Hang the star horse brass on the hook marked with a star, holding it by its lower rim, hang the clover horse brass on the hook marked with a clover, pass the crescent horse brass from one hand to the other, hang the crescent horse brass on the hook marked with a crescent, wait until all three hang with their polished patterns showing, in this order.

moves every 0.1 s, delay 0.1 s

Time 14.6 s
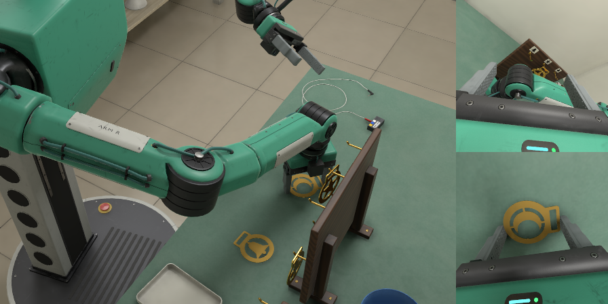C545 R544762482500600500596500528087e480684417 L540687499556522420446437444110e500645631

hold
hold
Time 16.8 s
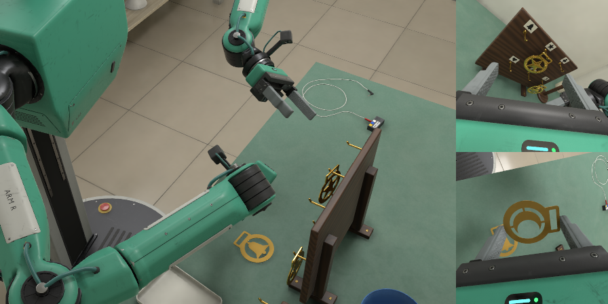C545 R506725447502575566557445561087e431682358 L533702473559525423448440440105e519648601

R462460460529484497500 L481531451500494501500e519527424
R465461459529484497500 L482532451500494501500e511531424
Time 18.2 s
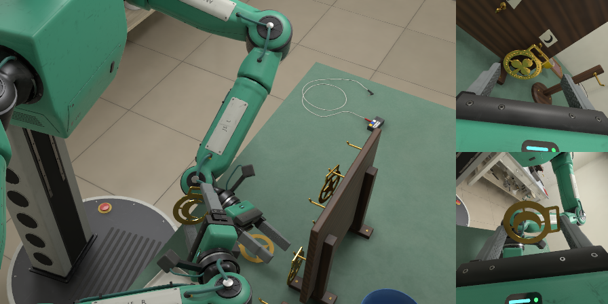C545 R482699417472513595533408522087e404689351 L521739416574522436459439432098e518684525

L500499501
hold
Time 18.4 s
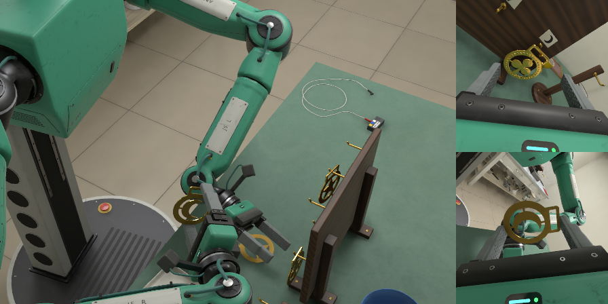C545 R482699417472513595533408522087e404689351 L521739416574522436459439432098e519684526

R499499502 L500499502
R500499503 L501499503
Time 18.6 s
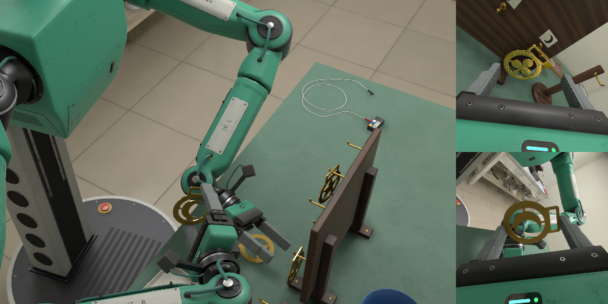C545 R482699416472513595533408522087e404689351 L521739416574522436459439432098e519684526

hold
hold
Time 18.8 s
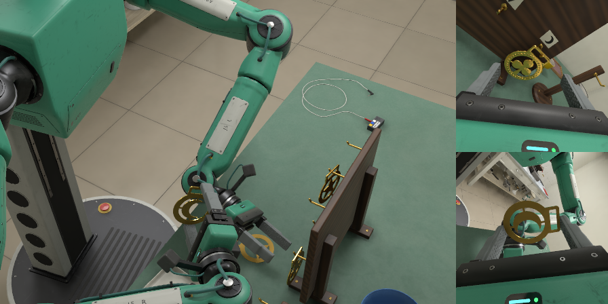C545 R483699417472513595533408522087e404689351 L521739417574522436459439432098e519684526

L499499501
hold
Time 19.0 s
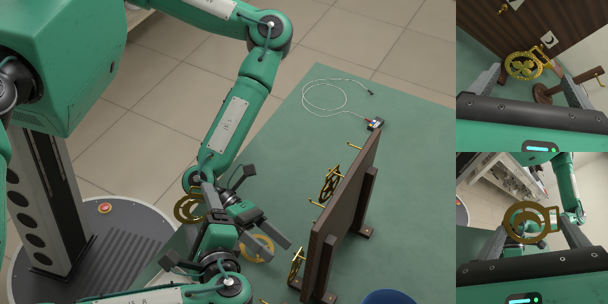C545 R483699417472513595533408522087e404689351 L521739417574522436459439432098e519684526

L502504500500500499495
L507512497
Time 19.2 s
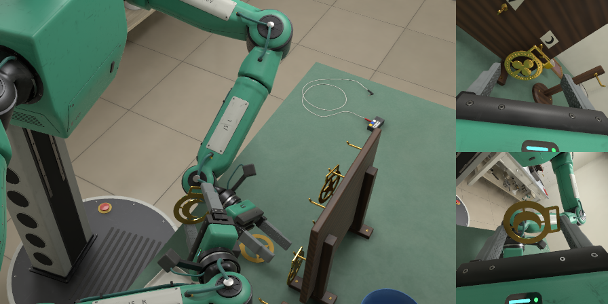C545 R483699417472513595533408522087e404689351 L521739417574522436459439432097e519684526

L512516494
L514513492499500500500
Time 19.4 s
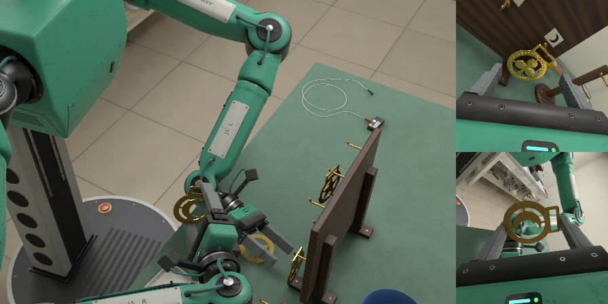C545 R483699417472513595533408522087e404689351 L523743415574522436459439432093e518686526

L514509491
L513505490e496502492
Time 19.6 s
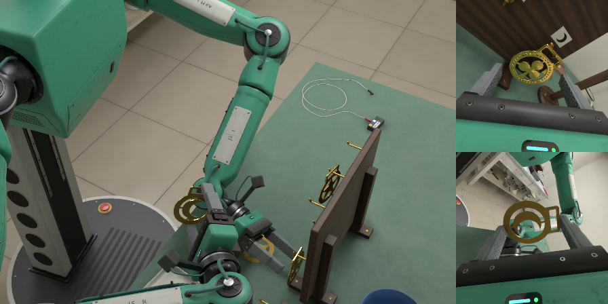C545 R483699417472513595533408522087e404689351 L527745413574521436459439432093e517688525

L510502492
hold
